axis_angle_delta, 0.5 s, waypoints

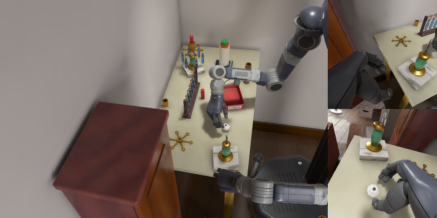R 435 -106 54, -28 18 -94, 54 84 0, 48, tips 15 15 124, 24 78 125, 6 78 126, -10 40 66, -21 39 59. L 474 242 142, -20 -50 -84, -92 38 -1, 43, tips 15 -18 124, 24 -76 125, 6 -76 125, -10 -40 66, -22 -39 60. Base. Camera 645 855 1215, 5 -68 -73, -99 5 -11

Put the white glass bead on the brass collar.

right position: -0.9 0.8 -3.2; rotation: -0.67 0.61 0.42 0.1; gripper: 4.8; thumb: 0.0 0.0 0.0; index: 0.0 0.1 0.0; little: 0.0 0.0 0.0
left position: 0.0 0.0 0.0; thumb: -0.1 0.1 0.0; index: 0.0 0.0 0.0; middle: 0.0 0.0 0.0; ring: 0.0 0.0 0.0; little: 0.0 0.0 0.0
base: 0.0 0.0 0.0
